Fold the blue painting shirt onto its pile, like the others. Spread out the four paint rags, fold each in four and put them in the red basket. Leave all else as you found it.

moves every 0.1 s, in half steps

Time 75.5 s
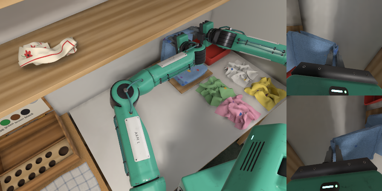C554 R550664475441529576515596475010e662652383 L523663457456529585485404525010e474642352

R488502552504496502500 L492500547504496502500
R489502550503496500500 L491502546504496502500
R488500545503496500500 L490502541504496502500
R488500535 L490502531
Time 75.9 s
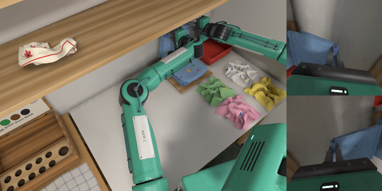C554 R548665486439527574515596477010e655650386 L522663467453527584485404522010e481645355

R493500525503498500500e470488509 L492500520503498500500
Re483492504 L496498508
R499498498
R499500496
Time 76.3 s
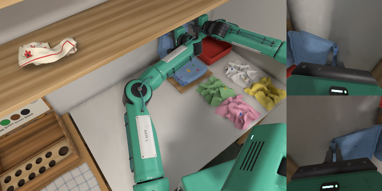C554 R547664490438526574515596479010e652649387 L521663471452526584485403521010e484646355

L498500497
R498502497501500502500
hold
hold
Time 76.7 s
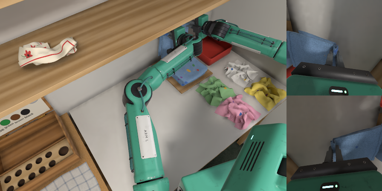C554 R547665490438526574515597479010e652649387 L521663471452526584485403521010e484646355

L497500495
hold
hold
hold
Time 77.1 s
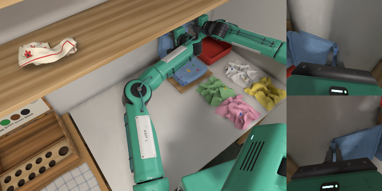C554 R547665490438526574515597479010e652649387 L521664470452526584485403521010e483646355

hold
hold
hold
hold
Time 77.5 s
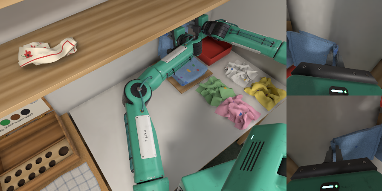C554 R547665490438526574515597479010e652649387 L521664470452526584485403521010e483646355

hold
hold
hold
hold
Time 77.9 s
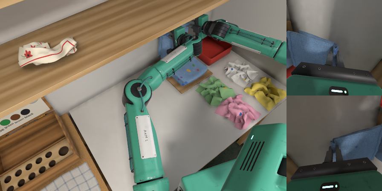C554 R547665490438526574515597479010e652649387 L521664470452526584485403521010e483646355

hold
R491500509 L490500507
R482500520 L482500520
R475504530 L475502530
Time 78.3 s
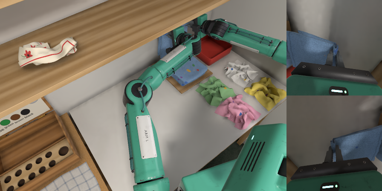C554 R545665492438526574515597479010e649648388 L519663473452526584485403521010e484647356

R474506533 L473506531
R480508527 L477508526
R486510515 L484512516
R497524500499502498500e483502504 L497522500500500500500e510510503
